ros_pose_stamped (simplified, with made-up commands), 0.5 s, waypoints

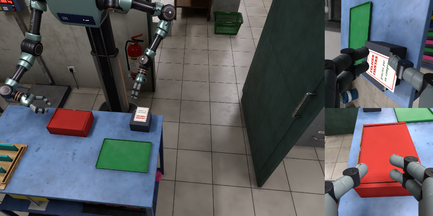R 530 -122 149, -8 88 -47, 100 9 -1, 29, tips 0 -24 145, 12 23 147, -12 22 146. L 344 385 151, 77 -15 -62, -63 -12 -76, 26, tips 0 22 145, 12 -22 147, -12 -21 147. Base. Camera 1300 788 1248, -63 -15 -77, -21 98 -2
right_pose: {position: {x: 0.5300, y: -0.1218, z: 0.1494}, orientation: {x: -0.580, y: -0.631, z: -0.346, w: 0.381}}
right_gripper: {position: 0.0293}
right_thumb: {thumb_x: 0.0000, thumb_y: -0.0239, thumb_z: 0.1454}
right_index: {index_x: 0.0115, index_y: 0.0225, index_z: 0.1467}
right_middle: {middle_x: -0.0115, middle_y: 0.0224, middle_z: 0.1465}
left_pose: {position: {x: 0.3443, y: 0.3853, z: 0.1509}, orientation: {x: -0.652, y: 0.619, z: -0.369, w: 0.236}}
left_gripper: {position: 0.0262}
left_thumb: {thumb_x: 0.0000, thumb_y: 0.0219, thumb_z: 0.1452}
left_index: {index_x: 0.0115, index_y: -0.0215, index_z: 0.1469}
left_middle: {middle_x: -0.0115, middle_y: -0.0214, middle_z: 0.1468}
base: {forward: 0.0000, left: 0.0000, turn_left: 0.000}

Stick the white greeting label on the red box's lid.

right_pose: {position: {x: 0.5299, y: -0.1219, z: 0.1495}, orientation: {x: -0.580, y: -0.631, z: -0.346, w: 0.381}}
right_gripper: {position: 0.0297}
right_thumb: {thumb_x: 0.0000, thumb_y: -0.0241, thumb_z: 0.1454}
right_index: {index_x: 0.0115, index_y: 0.0229, index_z: 0.1468}
right_middle: {middle_x: -0.0115, middle_y: 0.0228, middle_z: 0.1466}
left_pose: {position: {x: 0.3323, y: 0.4343, z: 0.1048}, orientation: {x: -0.629, y: 0.594, z: -0.356, w: 0.353}}
left_thumb: {thumb_x: 0.0000, thumb_y: 0.0218, thumb_z: 0.1449}
base: {forward: 0.0001, left: 0.0000, turn_left: 0.000}
